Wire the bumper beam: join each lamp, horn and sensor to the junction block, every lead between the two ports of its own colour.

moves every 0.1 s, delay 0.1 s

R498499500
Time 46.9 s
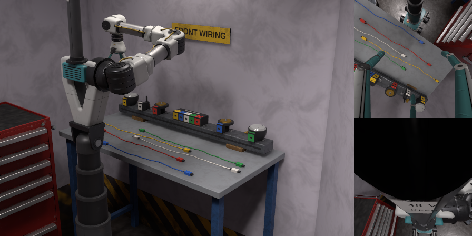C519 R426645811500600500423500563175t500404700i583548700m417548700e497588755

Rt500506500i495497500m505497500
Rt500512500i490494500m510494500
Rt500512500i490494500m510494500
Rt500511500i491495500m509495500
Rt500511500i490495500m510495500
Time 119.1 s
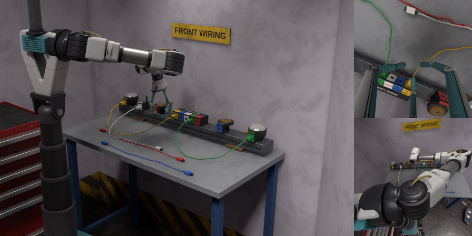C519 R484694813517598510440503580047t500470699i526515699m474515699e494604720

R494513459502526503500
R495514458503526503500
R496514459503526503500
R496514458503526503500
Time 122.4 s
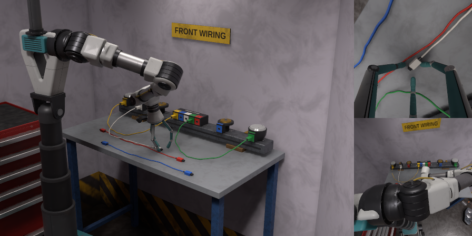C519 R479723773518598504541489591047t500470699i526515699m474515699e491612693

R483498506
R487498504
Rt500499501
hold
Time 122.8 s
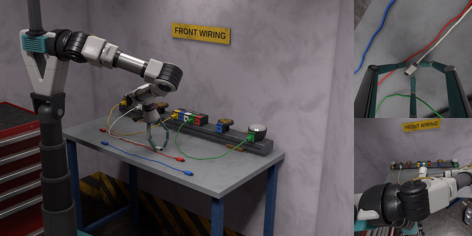C519 R475723775518598504541489590048t500470699i526515699m474515699e491613695

hold
hold
R498500501496500499500t500503500i498499500m502498500
R498500503492500498500t500506500i496498500m504497500
R497499504489499497500t500506500i496498500
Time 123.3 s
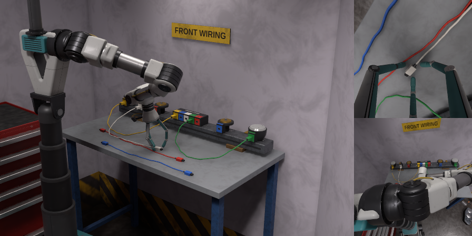C519 R475723775519598501541492591042t500473700i524514699m476514699e491614697

R498498505487499497500t500505500i496498500m504498500
R498500504488499497500t500503499
R498503503489500497500t500507498i492495498m508495498e500506528
Rt500511497i487492496m513492496
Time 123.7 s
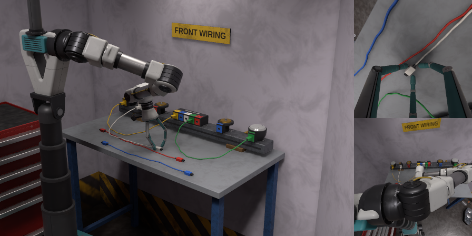C519 R475723776521597490540501592033t500478699i520512699m480512699e491617707

Rt500498501i501500501m499500501
Ri506503503m495502502
R499500499499500500500t500497501i503501503m496502502
Ri500499502
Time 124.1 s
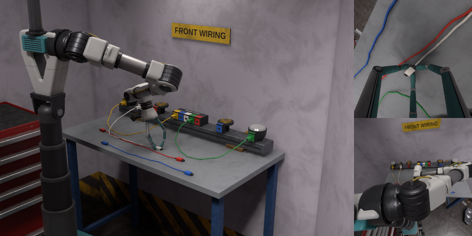C519 R475724776523596485540505591027t500478700i513509698m481511700e491618710

Rt500501500i503501502m502499500
R499501499t500506498i497497499m508495497
Rt500511497i491494497m514492495
Rt500513496i488492495m515491494
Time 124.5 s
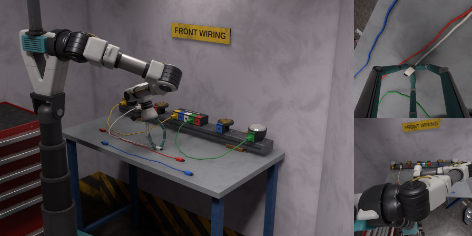C519 R475724776522596485540505591020t500481699i511507698m486509698e491618710

Rt500510497i492494497m508494497
Rt500508498i495495498m502495499
Rm502494499
Ri496494498m502494499
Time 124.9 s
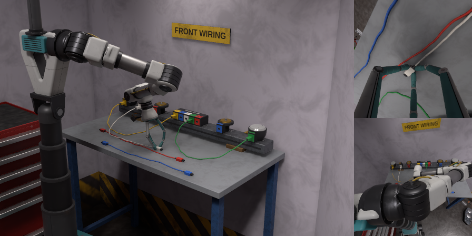C519 R475724776522596484540505591016t500482698i509507697m489508698e491618710

hold
hold
R499493500500499500500t500512497i492491497m507491497
R499487500500497500500t500513496i491490496m508490496
R499481500500494500500t500514496i491490496m508489496
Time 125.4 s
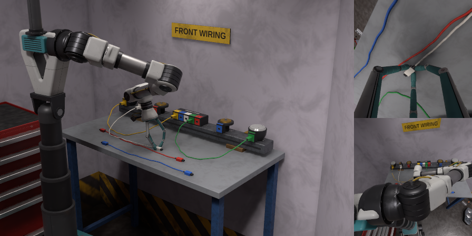C519 R475723776522596484540506592015t500482699i509506697m489508698e491617710

R499477501500490500500
R500474502500485500500
R502472504500481500500
R504473508499478501500
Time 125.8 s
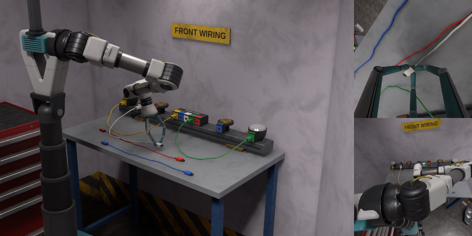C519 R475716777524596488527506596014t500482699i508506697m489507698e492614707

R507475513499477501500i493489496
R510477518499476501500
R512479520499475500500
R513479521499475500500t500515495m506490497
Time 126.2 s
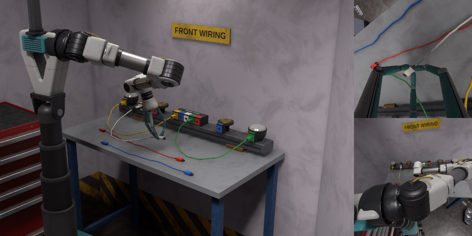C519 R478709781525596492505507600014t500482699i508506697m490507698e493610707

R513480521499475500500
R513480522499475500500
R513480522499475500500
R513480522499475500500e503486501
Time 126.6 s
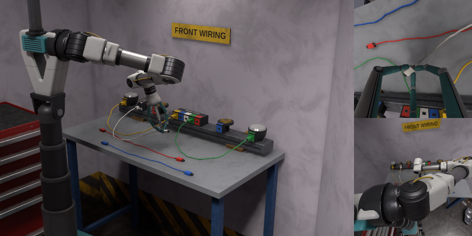C519 R483703789526596499475508596014t500482699i508506697m489507698e494607707

R513481522499475500500
R514482522499475500500
R515483522499475500500t500516495i494489496m505489497
R515484523499475500500
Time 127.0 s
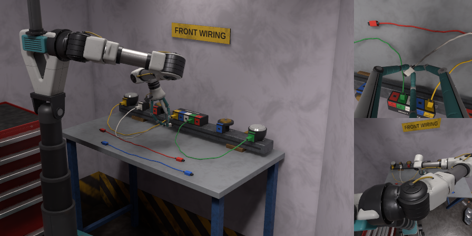C519 R487698795526597504453509588014t500482699i508506697m489507698e495603708

R516486524499475500500t500514496i489493495m513492495
R517491524499475500500
R518495524499475499500
R519502522500476499500
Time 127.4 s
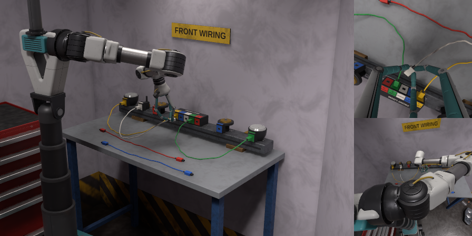C519 R493695804523597510429510569013t500483699i507507697m491508698e495601710

R518507520500478499500
R517513520500482499500
R516516521500486500500
R513517520
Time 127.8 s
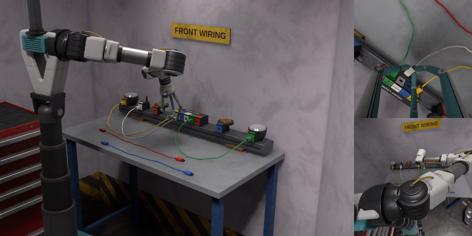C519 R499698811521597515416510553013t500483699i507507697m491509698e495602713

R510514517500496500500e499503516
R505509511
hold
hold
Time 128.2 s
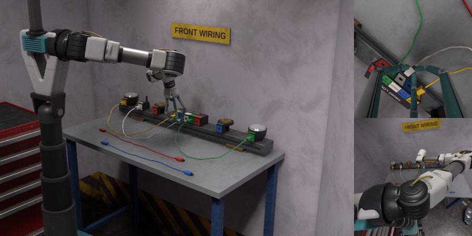C519 R502702815520597515414510550013t500483699i507507697m491509698e495603717

hold
hold
R502499503
R504498506500499500500
R507498509
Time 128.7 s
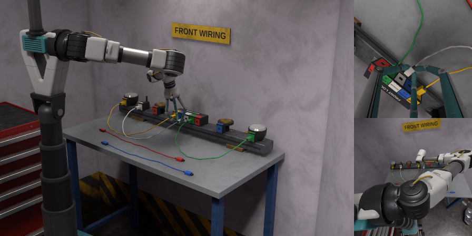C519 R503702816520597515414510550013t500483699i507507697m491509698e494603718

R507498510
R506499509
R505499508
R505499507
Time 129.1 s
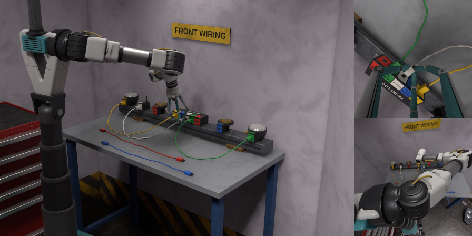C519 R505702819520597515413510549013t500483699i507507697m491509698e494603721

R505498507
R504498505
Rt500515496i486489494m511488495
Rt500517494i483488492m512487493
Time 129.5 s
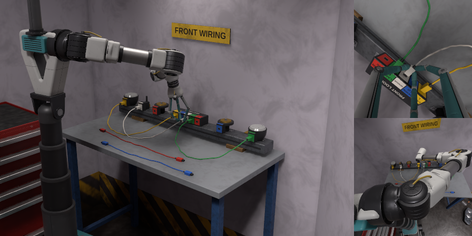C519 R506702820520597515413510549013t500483699i509507697m493509697e494604722

Rt500518494i480487491m514485493
hold
hold
R503497507t500522492i476485488m518483490
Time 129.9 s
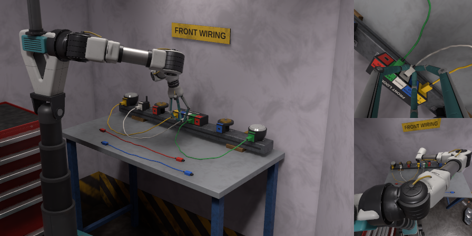C519 R507702820520597515413510549013t500483699i508507697m493509697e494604722

R505496511
R507495514
R507494516
R507494516t500523491i476484488m520483489
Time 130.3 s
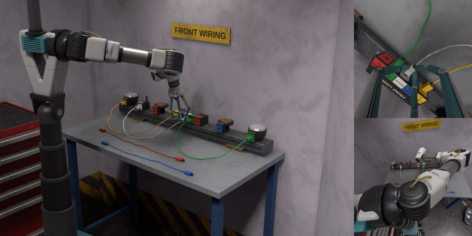C519 R508702821519597514414510549012t500483698i509507697m495509697e494604724

R507494515i474484488
Rt500524491i473484487m519482489
R504496512t500525490i472483486m519482488
hold
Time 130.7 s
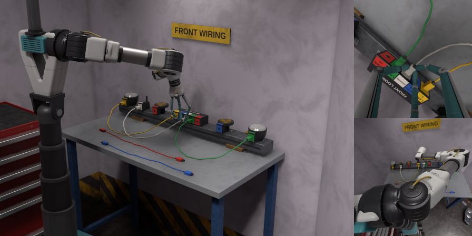C519 R508702822519597513414510549013t500483698i511507697m498509696e494604726

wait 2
R500498504
R497499498t500519494i478487491m514486492
R496499496t500507498i492496498m505495498
Rt500499500i501500500m499500500
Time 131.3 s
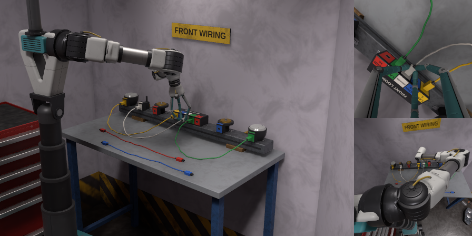C519 R508702822520597515414510549013t500482698i510507697m497509696e494604724

R496499497501499500500t500499500i502501501m499501500
R495498496t500499500i503501501m499501500
R494491495t500499500i504501501m498501500
R492482494500499500500i503501500
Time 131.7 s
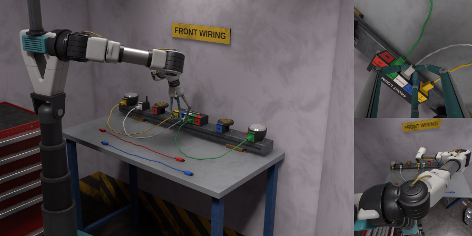C519 R507702821520597515413510549017t500480699i512508698m496510696e494604722

R485472492500496500500t500493500i508504500m489504501
R475469490500492500500i507504501m486503502
R463475487500486500500t500496500i506503501m487502502
R452485486501481500500t500501501i503502501m493500502e502493482
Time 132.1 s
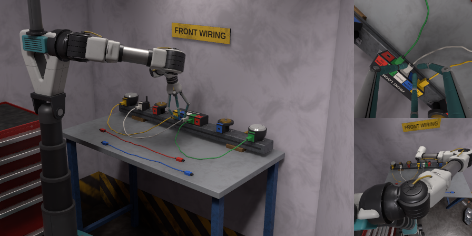C519 R501694819519597517410510543036t500473699i520512699m482513698e495601718

R445497488501477501500m496500501e501497486
R442504493501476501500e500501493
R441508499501475501500i501500500e499505501
R440510503501475501500t500499500e499506505
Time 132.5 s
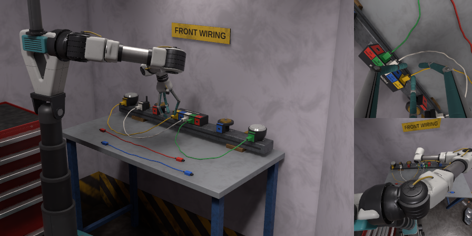C519 R486693816514597521403509523038t500475700i522513699m478513699e495600715

R439511506501475501500
R440511508501475501500
R440511510500475501500
R441511512500475501500
